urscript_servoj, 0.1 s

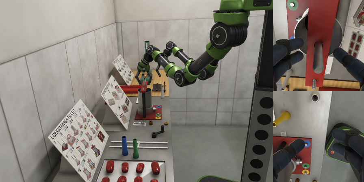R joints 20 24 100 30 -96 141, 599 -356 1030, -3 1 -100, -87 -50 2, 41, tips 0 -30 145, 12 28 146, -12 28 146. L joints -33 40 74 -31 -87 -132, 651 -87 1047, 0 -1 -100, 94 35 0, 44, tips 0 31 145, 12 -30 146, -12 -30 146. Torso joints 687. Base. Camera -4 1304 1567, 43 -83 -36, -90 -44 -5
servoj([0.3569, 0.4106, 1.7418, 0.5223, -1.6745, 2.4568]) # right
rq_move(173) # right
set_thumb([0.000, -0.030, 0.145]) # right
set_index([0.012, 0.028, 0.146]) # right
set_middle([-0.012, 0.028, 0.146]) # right
servoj([-0.5809, 0.6981, 1.2955, -0.5369, -1.5261, -2.3059]) # left
rq_move(166) # left
set_thumb([0.000, 0.031, 0.145]) # left
set_index([0.012, -0.030, 0.146]) # left
set_middle([-0.012, -0.030, 0.146]) # left
set_torso([0.687])
set_base([0.000, 0.000, 0.0000])

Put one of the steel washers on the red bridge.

set_middle([-0.012, 0.029, 0.147]) # right
servoj([-0.5407, 0.7350, 1.4370, -0.4823, -1.6880, -2.2327]) # left
rq_move(181) # left
set_thumb([0.000, 0.026, 0.145]) # left
set_index([0.012, -0.026, 0.146]) # left
set_middle([-0.012, -0.025, 0.146]) # left
set_base([0.000, 0.000, -0.0004])
